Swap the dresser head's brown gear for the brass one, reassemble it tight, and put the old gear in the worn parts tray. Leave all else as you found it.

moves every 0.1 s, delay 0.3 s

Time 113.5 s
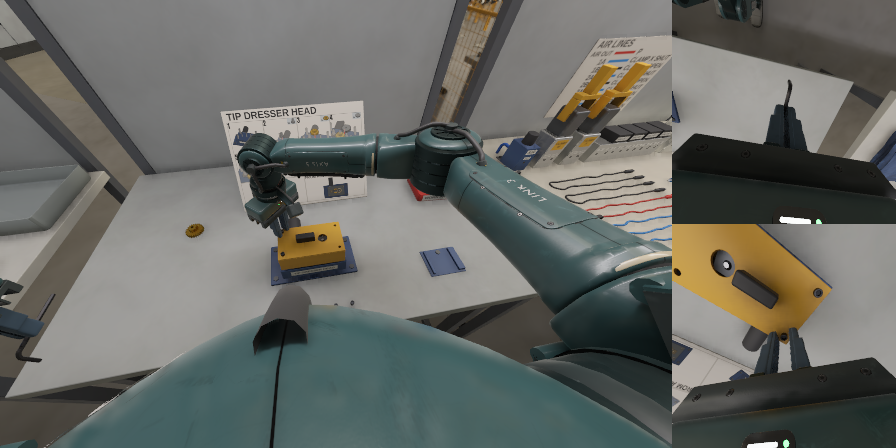C550 R467610334500600500438500421016e540546318 L387588271500600500401500483004e371535197 E490550

R500500500500562500500
R500500500500561500500
R500500500500561500500
R500500500499561500500
R500500500499562500500
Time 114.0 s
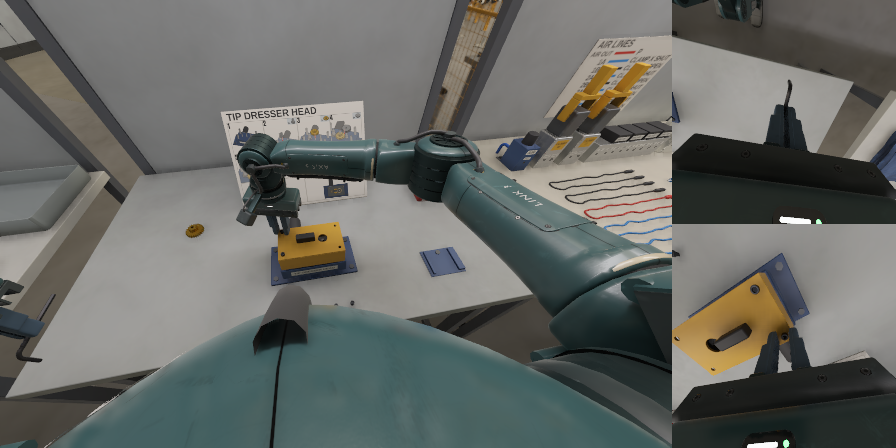C550 R467610334500600500402500520016e540549318 L387588271500600500401500483004e371535197 E490550

R500500500500561500500
R500501500500561500500
R500501500500561500500
R500500500500562500500
R500500500500562500500e500509498
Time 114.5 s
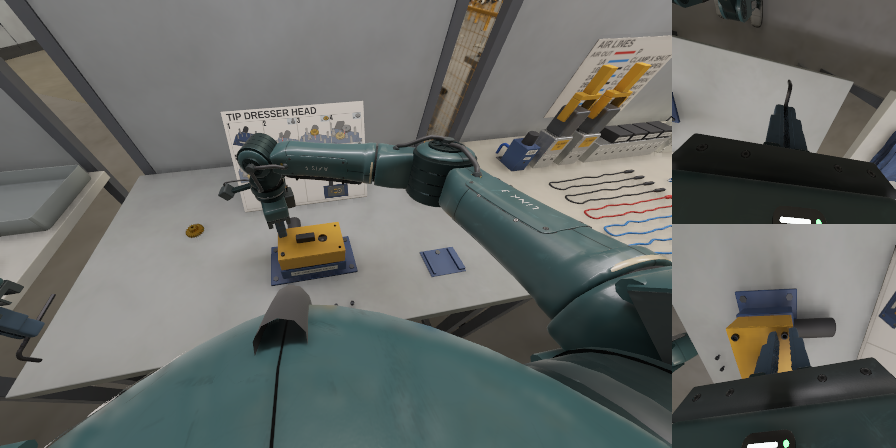C550 R467610334500600500475500597016e540551317 L387588271500600500401500483004e371535197 E490550

R500500500500561500500
R500501500500561500500
R500499500500561500500
R500500500500561500500
R500500500500561500500
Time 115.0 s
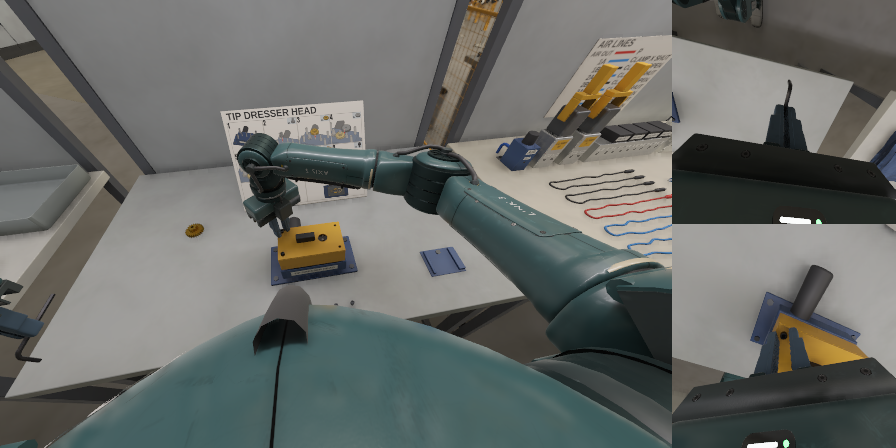C550 R467611334500600500568500573016e540555316 L387588271500600500401500483004e371535197 E490550

R500501500500562500500
R500500500499561500500
R500500500499561500500e498512495
R500500501500561500500
R500501500500561500500
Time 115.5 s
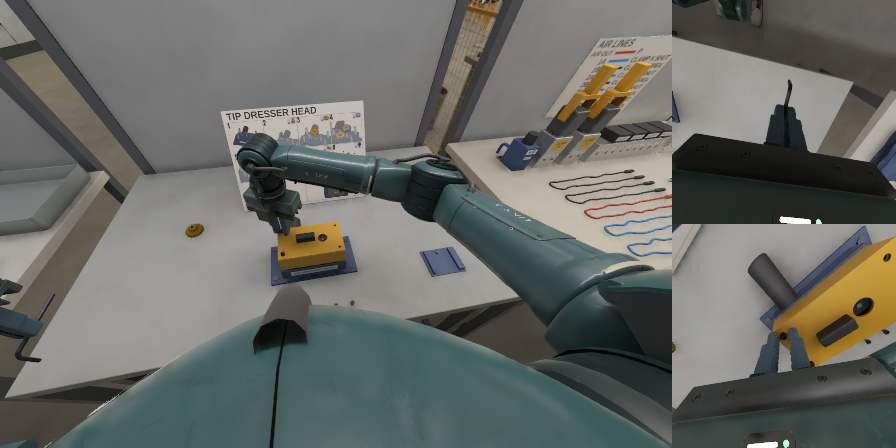C550 R467610334500600500596500471016e540558315 L387588271500600500401500483004e371535197 E490550

R500500500500557500484
R500500500500537500500
hold
R500500500500502500500
R500500500500496500500
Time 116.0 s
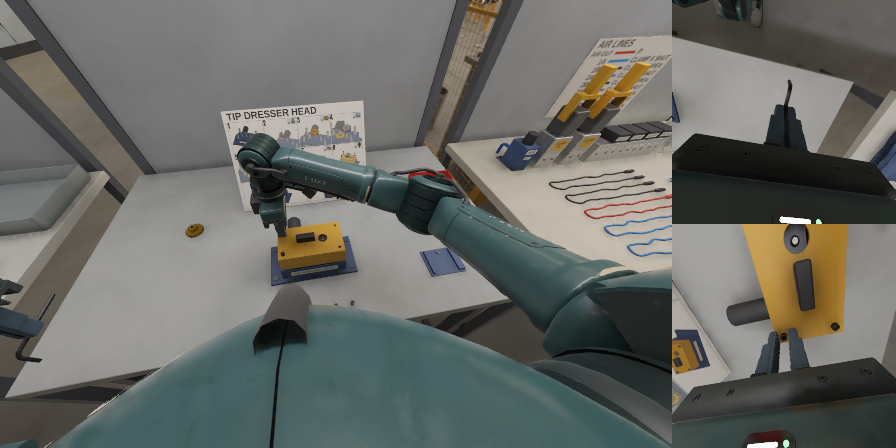C550 R467611335500600500511500401010e539564313 L387588271500600500401500483004e371535197 E490550

R500500500500475500500
R500500500500452500500
R500500499500440500500
R500500499501439500500
R500500499501439500500
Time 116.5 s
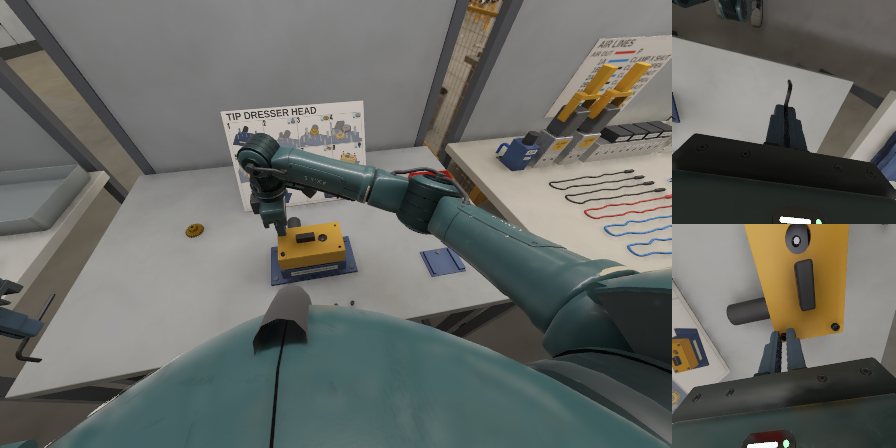C550 R467611335500600500520500402009e539563313 L387588271500600500401500483004e371535197 E490550

R500500499500438500500
R500500499500438500500
R500500499500438500500
R501500499500438500500
R501500499501437500500
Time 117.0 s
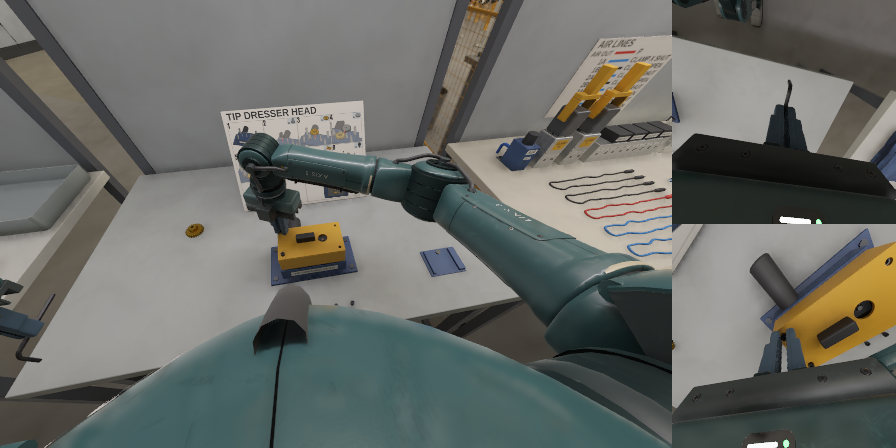C550 R467610335500600500596500473009e540558315 L387588271500600500401500483004e371535197 E490550

R501500499501438499500
R501500499500438499500
R501500499500438499500e499496501
R501500499500438500500
R501500499500438500500
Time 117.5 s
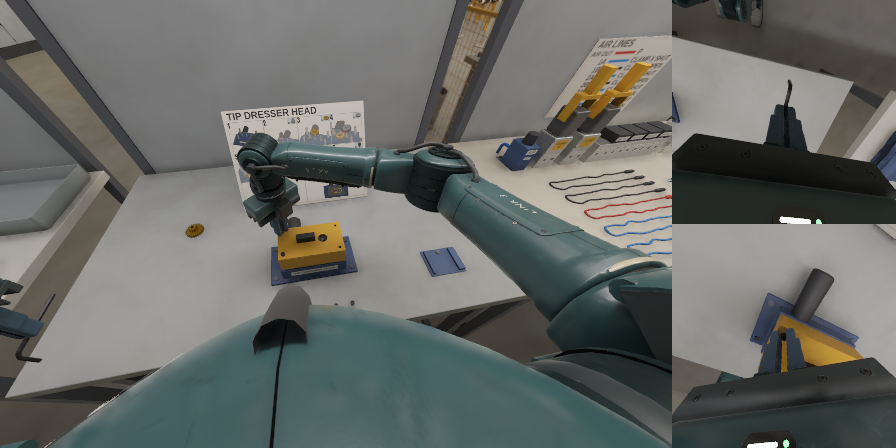C550 R467610335500600500557500582009e540554317 L387588271500600500401500483004e371535197 E490550

R501500499501438500500
R501500499501439499500
R501500500501438499500
R501500500500438499500
R501500500500438500500
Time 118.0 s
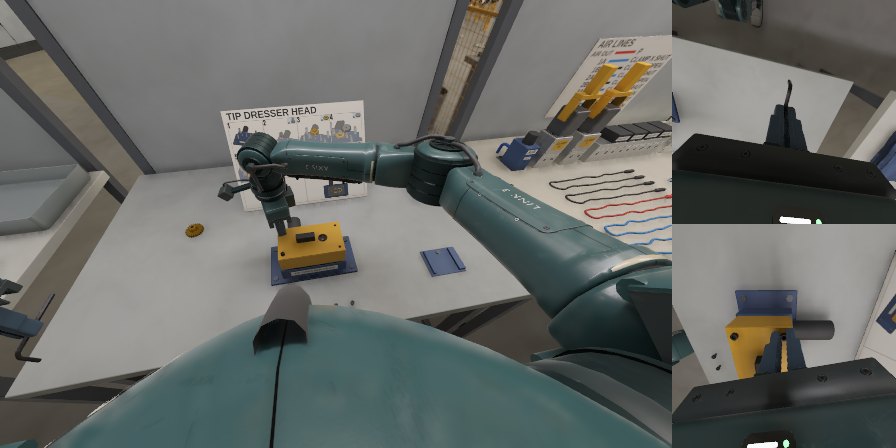C550 R467610334499600500450500587009e540551317 L387588271500600500401500483004e371535197 E490550

R501500500500438500500
R501500500501438500500
R501500500501438500500
R500500500501439499500
R500500500500438499500
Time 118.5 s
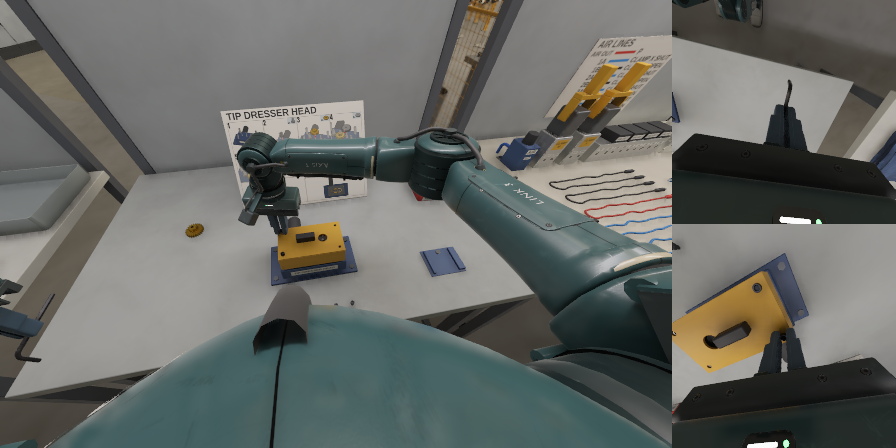C550 R467610334500600500400500492009e540548318 L387588271500600500401500483004e371535197 E490550

R500500500500442500500
R500500500500463500500
R500500500500486500500
hold
hold
